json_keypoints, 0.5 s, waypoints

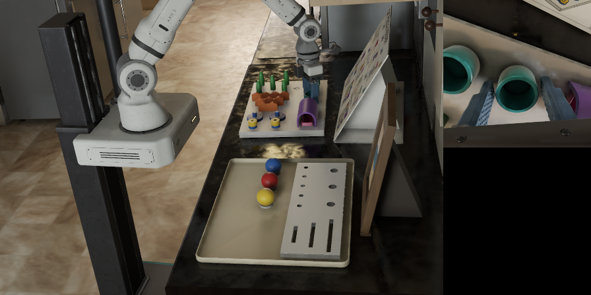R 530 218 47, 0 0 -100, 51 -86 0, 54. Base. Camera 871 -1664 939, -29 83 -48, 96 27 -11
{"arm": {"points": [529.9, 218.2, 166.8, 511.0, 249.4, 46.7, 548.7, 186.1, 46.9]}, "base": [0.0, 0.0, 0.000]}

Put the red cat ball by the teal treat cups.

{"arm": {"points": [529.2, 205.1, 227.3, 510.3, 236.3, 107.2, 548.0, 173.0, 107.4]}}
